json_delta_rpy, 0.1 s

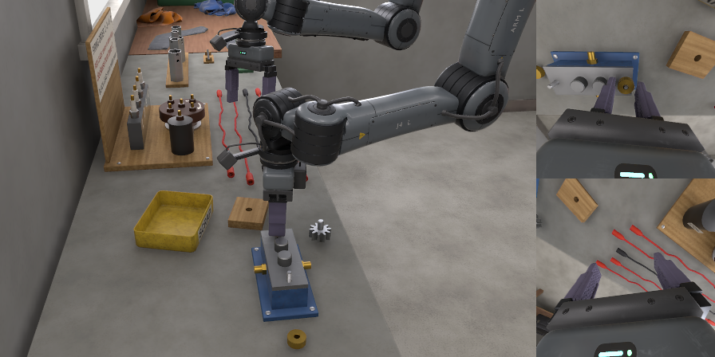R 460 -46 1030, 2 15 -99, 80 -60 -7, 94. L 390 291 934, 1 0 -100, -1 -100 0, 36. Base. Camera 385 1055 1465, 3 -87 -50, -100 -3 0

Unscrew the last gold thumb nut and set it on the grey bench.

{"left": {"position": {"x": 0.1, "y": 0.6, "z": -4.6}}}
